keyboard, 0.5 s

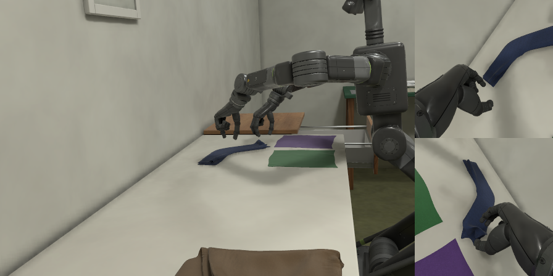R 228 384 1798, 0 100 0, -96 -1 -27, 40, tips 15 19 124, 24 74 126, 6 74 125, -10 40 66, -21 39 60. L 62 324 1512, -1 100 0, 74 0 -68, 22, tips 16 -21 124, 15 -73 125, 6 -43 74, -10 -40 66, -21 -39 59. Base. Camera 1227, -1 21 98, 100 7 0

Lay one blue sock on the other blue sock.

R> d23 w40 e4 x1 B 1 10 4.1
